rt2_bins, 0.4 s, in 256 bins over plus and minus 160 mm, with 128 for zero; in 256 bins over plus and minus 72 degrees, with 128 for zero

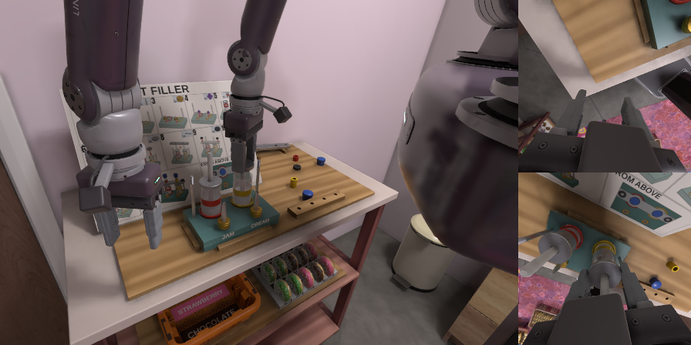R 447 -91 156, 0 0 -100, 17 -98 0, 48. L 463 191 133, 1 0 -100, -87 -50 -1, 57. Base. Camera 148 371 438, 42 -76 -49, -85 -52 7

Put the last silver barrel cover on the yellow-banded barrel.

0 127 128 108 128 128 128 143 128 128 128 128 128 128 100 128 128 128
